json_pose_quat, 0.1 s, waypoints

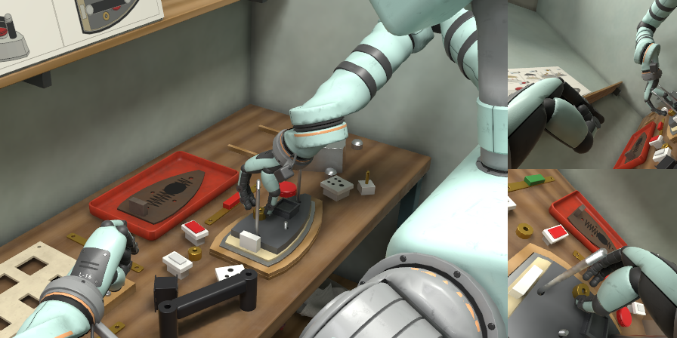R 484 -189 54, 0 -1 -100, 100 -10 0, 22, tips 12 22 104, 20 56 105, 5 57 105. L 450 131 166, 33 -78 -53, -20 48 -85, 0, tips 18 -37 67, 15 -39 104, 5 -37 62. Base. Camera -43 596 650, 49 -72 -49, -82 -58 3
{"right": {"position": [0.484, -0.189, 0.054], "rotation": [0.001, 0.741, 0.671, -0.005], "gripper": 0.022, "thumb": [0.012, 0.022, 0.104], "index": [0.020, 0.056, 0.105], "middle": [0.005, 0.057, 0.105]}, "left": {"position": [0.450, 0.131, 0.166], "rotation": [0.098, -0.174, 0.856, -0.477], "gripper": 0.000, "thumb": [0.018, -0.037, 0.067], "index": [0.015, -0.039, 0.104], "middle": [0.005, -0.037, 0.062]}, "base": [0.000, 0.000, 0.000]}

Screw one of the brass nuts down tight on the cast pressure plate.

{"right": {"position": [0.484, -0.190, 0.053], "rotation": [-0.001, 0.561, 0.828, -0.001], "gripper": 0.023, "thumb": [0.012, 0.021, 0.104], "index": [0.021, 0.056, 0.105]}, "left": {"position": [0.451, 0.131, 0.166], "rotation": [0.098, -0.174, 0.858, -0.473], "index": [0.015, -0.039, 0.105], "middle": [0.005, -0.036, 0.062]}, "base": [0.000, 0.000, 0.001]}
